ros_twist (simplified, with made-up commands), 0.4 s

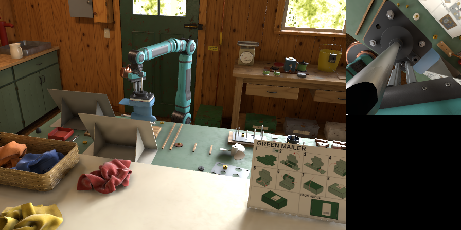R 536 -209 280, 0 0 -100, 79 -61 0, 13. Base. Camera 2325 427 967, -89 -20 -41, -22 97 2

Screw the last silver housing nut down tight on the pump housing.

twist: {linear: {x: -0.002, y: 0.007, z: 0.000}, angular: {x: 0.01, y: 0.00, z: -1.90}}
gripper: {position: 0.007}
cmd_vel: {linear: {x: 0.000, y: 0.000}, angular: {z: 0.000}}
